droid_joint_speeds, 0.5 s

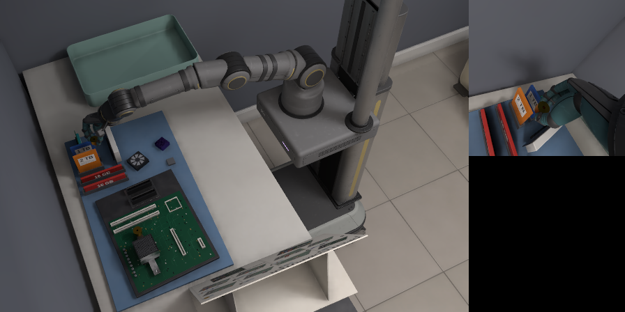R joints -1 62 -10 34 -20 56 72, 718 -91 153, 21 12 -97, 47 -88 0, 17, tips 13 24 104, 20 53 105, 5 54 105. Torso joints 515. Base. Camera 740 962 1398, -24 -53 -81, -90 43 -2

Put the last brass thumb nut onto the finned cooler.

[0.00, 0.00, 0.00, -0.01, 0.00, 0.00, 0.00, 0.97, 0.000, 0.000, 0.000, 0.000, 0.000, 0.000, 0.000, 0.000, 0.000, 0.000, 0.001, 0.283, -0.008]
